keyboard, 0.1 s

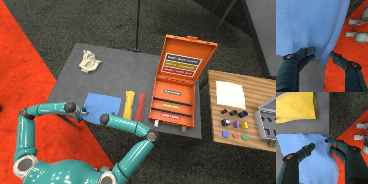R -148 1091 314, 5 97 25, -16 26 -95, 36, tips 0 -27 146, 12 26 147, -12 26 147. L -386 1100 350, 2 100 9, -16 9 -98, 36, tips 0 27 145, 12 -27 146, -12 -26 147. Base. Camera 1124, 4 89 46, 100 -5 0

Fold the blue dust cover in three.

R> s1 x9 thumb 0 3 0 index 0 -3 0 middle 0 -2 0 L> s1 x8 thumb 0 -3 0 index 0 2 0 middle 0 3 0
